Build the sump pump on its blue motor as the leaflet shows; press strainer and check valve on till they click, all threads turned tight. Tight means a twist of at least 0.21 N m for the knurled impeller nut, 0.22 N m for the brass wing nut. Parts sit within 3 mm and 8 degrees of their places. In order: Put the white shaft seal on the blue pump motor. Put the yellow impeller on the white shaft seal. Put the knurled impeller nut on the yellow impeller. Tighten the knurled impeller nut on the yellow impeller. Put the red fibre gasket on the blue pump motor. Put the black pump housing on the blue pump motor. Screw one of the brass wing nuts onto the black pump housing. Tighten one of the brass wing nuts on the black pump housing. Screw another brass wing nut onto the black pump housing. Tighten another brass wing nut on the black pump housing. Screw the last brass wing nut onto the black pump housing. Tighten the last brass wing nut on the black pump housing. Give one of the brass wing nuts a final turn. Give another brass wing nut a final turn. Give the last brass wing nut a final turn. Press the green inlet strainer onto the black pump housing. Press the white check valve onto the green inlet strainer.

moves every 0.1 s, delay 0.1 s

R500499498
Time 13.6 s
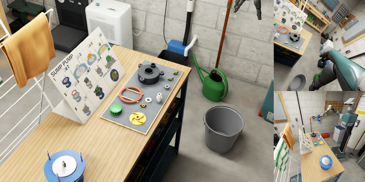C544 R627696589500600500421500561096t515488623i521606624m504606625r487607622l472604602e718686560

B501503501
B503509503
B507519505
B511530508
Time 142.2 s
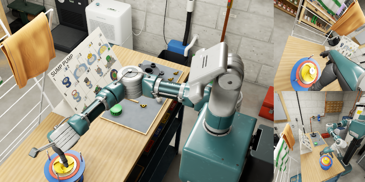C544 R426744430500600500446500584096t516484621i523608623m506610624r489547593l476555599e493695472

Rl502493474
Rr501499497
R501499500t500503501i500494501m500497500r500500499l501501495
R504499505500499500500t500508502i500489501m500492500l500501496
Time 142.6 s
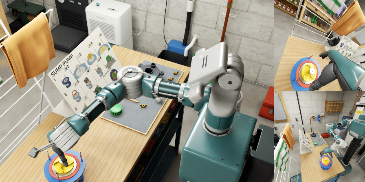C544 R426744430500600500446500584096t515488623i523604625m506605625r490540567l479538562e493695472

R507499513t500512502i501486501m500488500
R513500525500497500500t500511501i501488500m500488500
R519500537499495500500t500510500i500488500m500488500e522500540
R525500548499494500500t499509499i500490500m500488500e531497550
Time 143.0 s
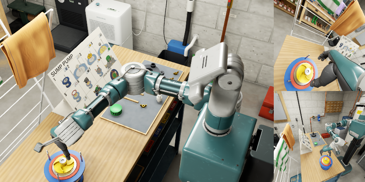C544 R430744439500600500442500582072t515502625i524587625m506590625r490540566l479539560e498695482

R528500554499494500500t500509499i500495500m500490500e537497551
R529503557500493499500t500508500i500497500m500495500e544501551
R529505557500493499500t500504500m500497500e548502547
R529508556499493499500t500501500e551502543
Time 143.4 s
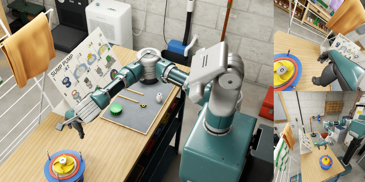C544 R440744458500600499436501577055t515511624i524581626m506581625r490540566l479539560e510695497

R528508556499493499500t500505500i500496500m500496500r500500498l500500499e554500539
R528510556500492499500t500501500i500499500m500499500r501500500l501500500e556502534
R528509556500493499500t500501500i500501500m500501500l500500501e557501529
R529511556500493499500r500500501l500500501e558502524
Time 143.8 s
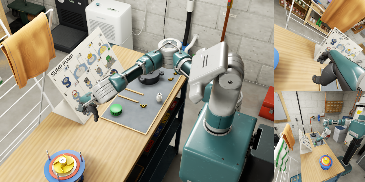C544 R451748481501600499428502570050t515514624i524579626m506579625r490540565l479539559e532695514

R529511556500493499500e557502519
R529510556500493500500e557499515
R529511556499493500500
R529511556499493500500
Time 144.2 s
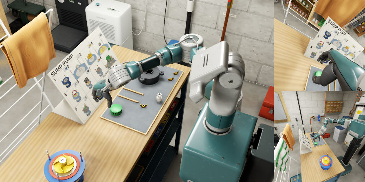C544 R462752504502600498422503562052t515514624i524580626m506580625r490540566l479539560e554695522

R529510556500493499500
R529510555500493499500
R529510555500493499500
R529510556500493500500
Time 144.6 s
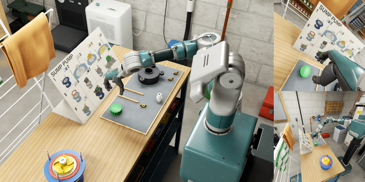C544 R473757527504600498416504554052t515514624i524580626m506580625r490540566l479539560e572695524

R529510556500493500500e524497498
R529510555500493500500e518498498
R529510555500492499500e510499499
R529510555500492499500e506501499
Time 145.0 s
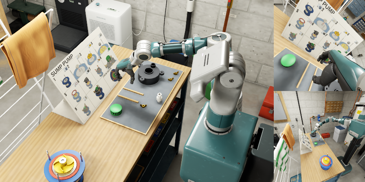C544 R484761550504600497411505546052t515514624i524580626m506580625r490540566l479539560e582694523

R528509555500492500500
R528510554500493500500
R527510551500493500500
R524510543500494499500
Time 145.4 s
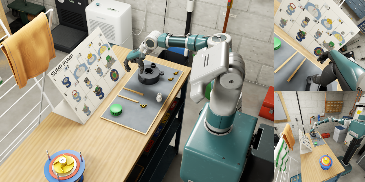C544 R495766573505600497407506537052t515514624i524580626m506580625r490540566l479539560e583696523

R519510534501495499500
R512508522501496500500
R508506512
R504502504
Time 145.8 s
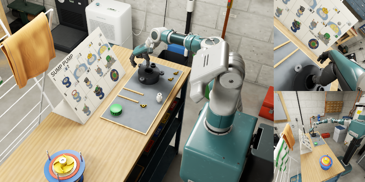C544 R502770586506600498405506531052t515514624i524580626m506580625r490540566l479539560e577700523

hold
hold
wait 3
R500498497
hold
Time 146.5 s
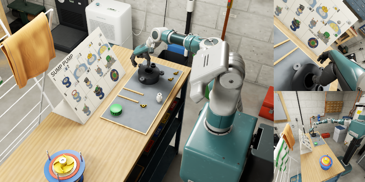C544 R503770587506600498405506531052t515514624i524580626m506580625r490540566l479539560e576701523

hold
hold
R501500498
R501502498
R501505498
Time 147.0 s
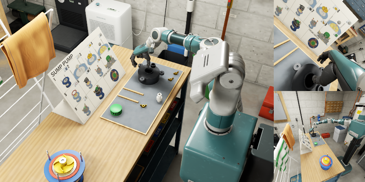C544 R502770587506600498405506531052t515514624i524580626m506580625r490540566l479539560e576701523

R501507498
R501509498
R501511498
R501510498
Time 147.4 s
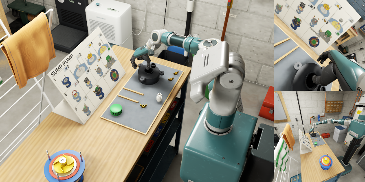C544 R503774587506600498405506531052t515514624i524580626m506580625r490540566l479539560e575702523

R501508498
R501505498
R500503498
hold
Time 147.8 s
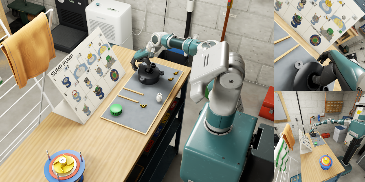C544 R503777587506600498405506531052t515514624i524580626m506580625r490540566l479539560e574704523

hold
hold
Rt500506500i500494500m500494500
Rt500511500i500489500m500489500
Rt500512500i500488500m500488500
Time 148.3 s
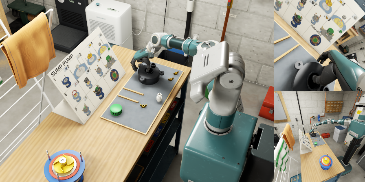C544 R503778587506600498405506531045t515516624i524577626m506577625r490540566l479539560e574704523

Rt500511500
Rt500503499i500498499m500499499l500500499
Rt501510497i499496498m500497498r500500497l501500497
Rt501516495i499493498m500494497
Rr500500497l501501497
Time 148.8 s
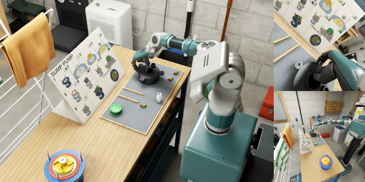C544 R503778587506600498405506531033t515522624i524571625m506571625r490540565l479539559e574704523

Rt501516496i499490498m500492497r500500497l501500497
Rr500500497l500500498
Rm500492498r500500497l500500498
Rr500500497l500500498
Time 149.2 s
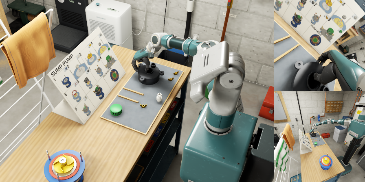C544 R503778587506600498405506531032t515524624i524570625m506570625r490540561l479539555e574704523

hold
R501498497r500501497l500501498
R500495496
R498491493500499499500
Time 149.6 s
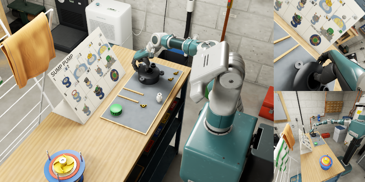C544 R503778587506600498405506531032t515523624i524570625m506570625r490540558l479540553e574704523

R493485486
R488481477500498500500t502516496r499501499l500501499e508487501
R483478466500497500500
R478478458500496499500
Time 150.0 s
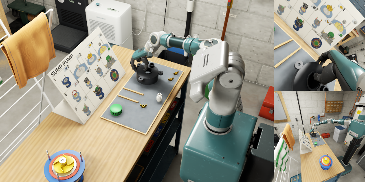C544 R499773581506600498404506529032t515523624i524570625m506570625r490541556l478541551e578699523

R475480453500496499500r500502499
R473482452499496499500
R473483451499496499500
R473483450499496499500
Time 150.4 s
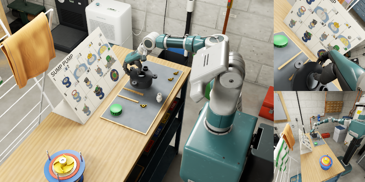C544 R490765563507600498403507523032t516523624i524570625m506570625r490543556l478542551e580696523

R473482449500496500500
R473483449500496500500e488494502
R473483450500496499500
R473483450499496499500
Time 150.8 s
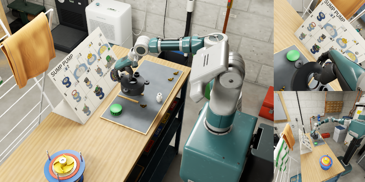C544 R479759543507600499402508518032t516523624i524570625m506570625r490543555l478541551e577694524

R473483450499496499500
R473483450499496499500
R473483450500496499500
R473484449500496499500e472495499
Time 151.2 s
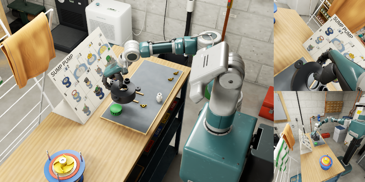C544 R470754526509600498401509513032t516523624i524570625m506570625r490543555l478541551e571694524

R473484450500496500500e471493498
R473483450500496500500
R474483450499496499500
R473483449499496499500
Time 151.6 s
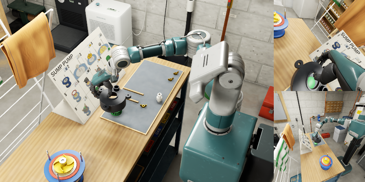C544 R458747504509600499401509507032t516523624i524570625m506570625r490543555l478541551e555691522

R473483449500496499500
R473483449500496500500e460493489
R474483450500496500500e461491486
R474484450500496499500t500516496e459492483
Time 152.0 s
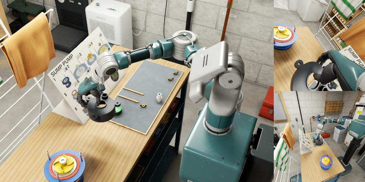C544 R448742487510599499401510502032t516523624i524570625m506570625r490543555l478541551e544690519

R474486449500496499500e460493481
R473487449500496500500e460492478
R474491449500496500500
R474494448500496499500
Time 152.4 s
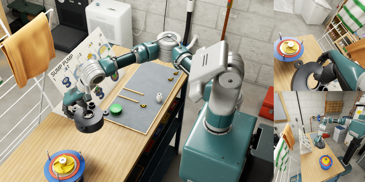C544 R436736465511599500401511496032t516523624i524570625m506570625r490543555l478541551e524686509

R473494448500496499500
R473497448500496500500
R474500449500496500500e464500464
R476502452500497500500e468500464
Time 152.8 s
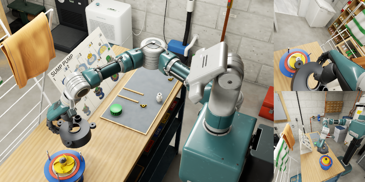C544 R425735445512599500401511490032t516523624i524570625m506570625r490543555l478541551e508685496

R479507459500497500500e475502468
R484513468500498500500
R491518481
R496519489500499500500
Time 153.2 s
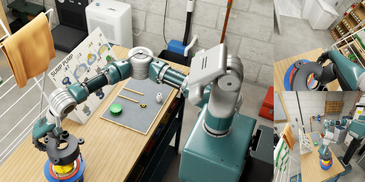C544 R417739430512599501402512487032t516523624i524570625m506570625r490543555l478541551e500687485

R499517496
R500512498
R501505499
hold
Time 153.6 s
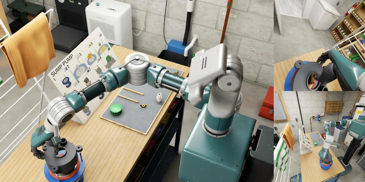C544 R417745428512599501402512486032t516523624i524570625m506570625r490543555l478541551e500690484

R501499499
hold
hold
hold
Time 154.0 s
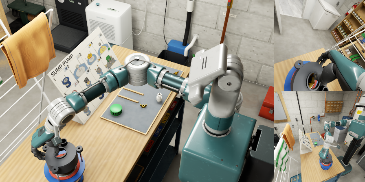C544 R417745428512599501402512486032t515523624i524570625m506570625r490543555l478541551e500691484

hold
R502499499
hold
hold
